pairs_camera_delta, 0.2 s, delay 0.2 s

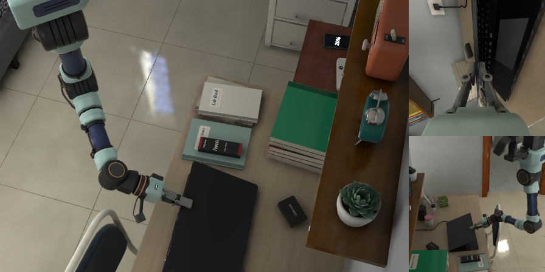R -54 201 1713, 89 38 24, -39 38 84, 6. Base. Camera 2418, -1 -50 -86

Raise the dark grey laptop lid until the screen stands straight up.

position x=+23 y=-17 z=-41 rotation rx=+3.7 ry=-13.3 rz=+7.3 grip=-6 | base forward=+0 left=+0 turn_left=+0.0
